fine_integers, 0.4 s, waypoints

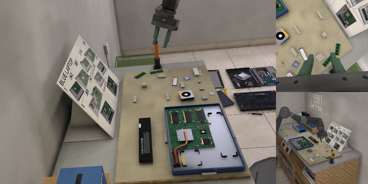R 701 77 204, 19 32 -93, 98 -7 18, 42. Base. Camera 226 1138 724, 42 -72 -55, -89 -44 -10
70111,7651,20359,-21571,-20650,-5592,4215,0,0,0

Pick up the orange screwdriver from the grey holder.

78326,-5364,17888,-21446,-22916,91,4215,-7,10,0
